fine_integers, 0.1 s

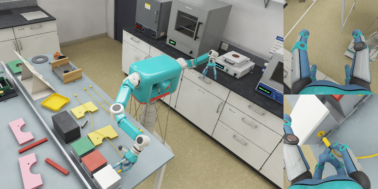R 554 -655 48, 5 -67 -74, -7 74 -67, 67, tips 0 -98 105, 8 0 123, 0 -17 79, -7 0 123. L 240 448 189, 51 -59 -62, -43 -80 40, 126, tips 0 73 123, 73 0 123, 0 -73 123, -73 0 123. Base. Camera 1181 -1077 1214, -61 50 -61, 58 81 8
55369,-65458,4787,-1336,29140,-11171,6748,0,-9802,10549,760,0,12339,0,-1715,7909,-734,0,12325,23968,44840,18864,23869,-3757,8894,12610,0,7273,12311,7281,0,12308,0,-7281,12307,-7281,0,12308,0,0,0

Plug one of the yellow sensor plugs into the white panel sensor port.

55410,-65661,4782,-1335,29132,-11172,6744,0,-9799,10553,-928,0,11334,0,-1708,7903,875,0,11338,23981,44848,18855,23867,-3759,8901,12610,0,7274,12311,7282,0,12307,0,-7282,12307,-7282,0,12307,9,-1,-2
